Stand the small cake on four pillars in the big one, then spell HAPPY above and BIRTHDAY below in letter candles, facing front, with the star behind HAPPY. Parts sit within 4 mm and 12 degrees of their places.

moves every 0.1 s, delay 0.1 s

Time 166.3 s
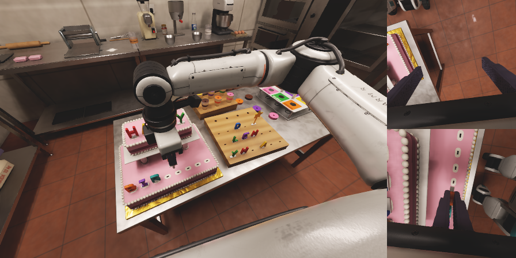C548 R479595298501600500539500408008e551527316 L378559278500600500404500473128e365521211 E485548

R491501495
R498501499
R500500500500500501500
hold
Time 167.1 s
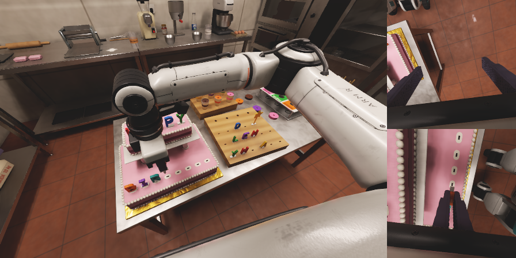C548 R474597295500600500539500408008e546528315 L378559278500600500404500473128e365521211 E485548

R502517500
R500517500
R500516500
R500514500
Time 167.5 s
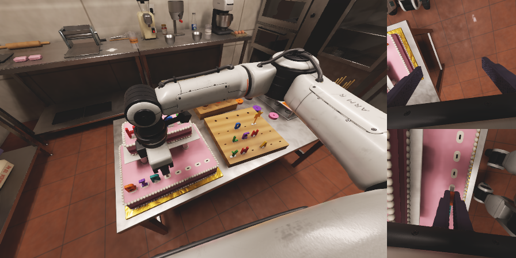C548 R474604295499600500540500408008e547532315 L378559278500600500404500473128e365521211 E485548

R500512500
R500508500
hold
hold
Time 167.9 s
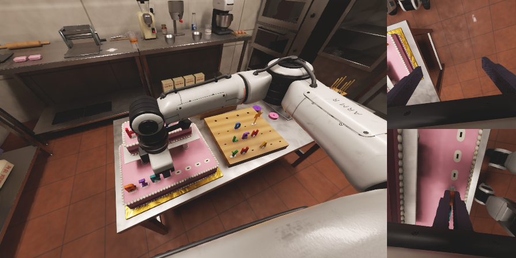C548 R474610295499600500540500408008e547535315 L378559278500600500404500473128e365521211 E485548

R500500500500500500522
hold
hold
hold
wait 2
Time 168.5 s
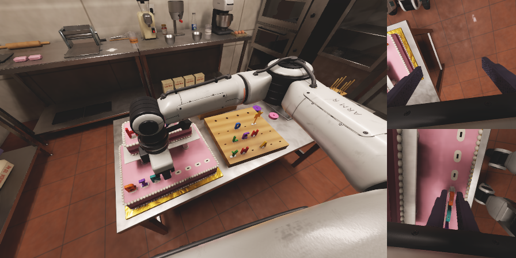C548 R474610295499600500540500408030e547535315 L378559278500600500404500473128e365521211 E485548

hold
hold
R501489500
R503478501500500499500
R511468505500501499500
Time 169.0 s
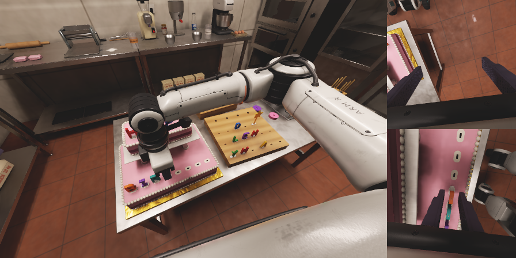C548 R475606295499600500540500408030e547534315 L378559278500600500404500473128e365521211 E485548

R520464509e522478501
R532469513500501500500
R541478517500502500500
R547489519
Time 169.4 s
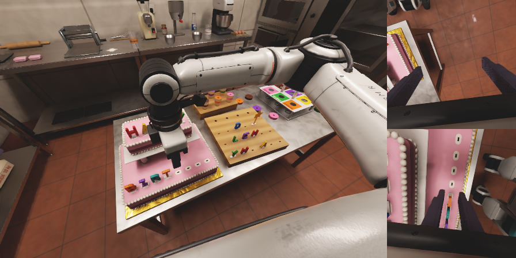C548 R488592301499600500538501407030e562526316 L378559278500600500404500473128e365521211 E485548

R548496519499502499500
R548503518499503499500
R548509518e547505486
R547513518500502499500e547506483
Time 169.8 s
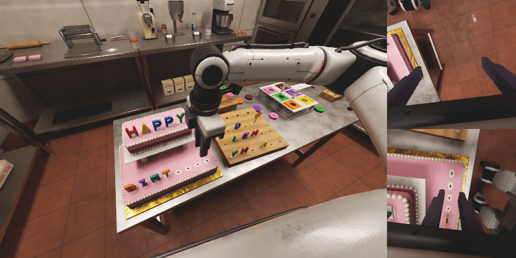C548 R507592308499600500535500406030e579527313 L378559278500600500404500473128e365521211 E485548

R546516518e542508481
R546518518500501499500e541509478
R545520518
R544521517500501500500
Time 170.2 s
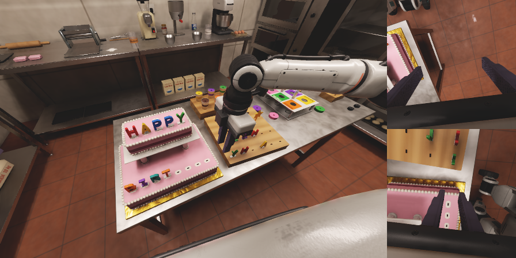C548 R530600318500600499533499406030e603531301 L378559278500600500404500473128e365521211 E485548

R544522517
R542523517
R538522516
R530517512
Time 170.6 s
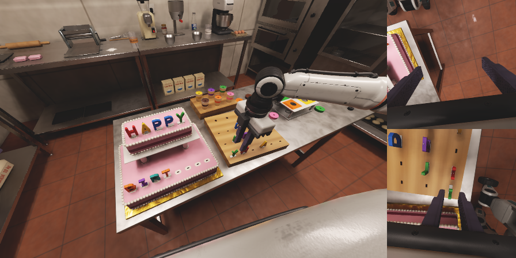C548 R548610325499600499533499405030e615535291 L378559278500600500404500473128e365521211 E485548

R520511508501501499500
R510505504
hold
hold
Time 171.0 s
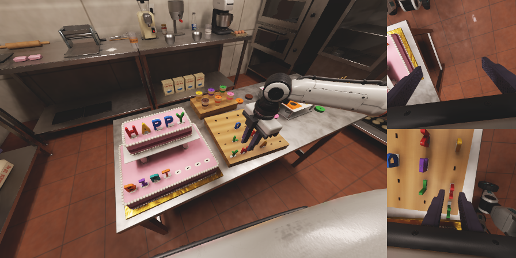C548 R554613327500600500532500405030e617536288 L378559278500600500404500473128e365521211 E485548

R500500500
R500501500
R500508500e498498502
R500515500
R500518500
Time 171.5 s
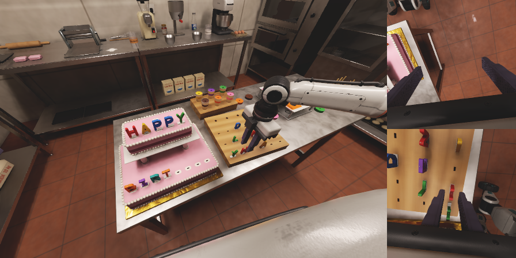C548 R554616327500600500532500405030e617537288 L378559278500600500404500473128e365521211 E485548

R500517499
R500509500
R500503500
R500500500
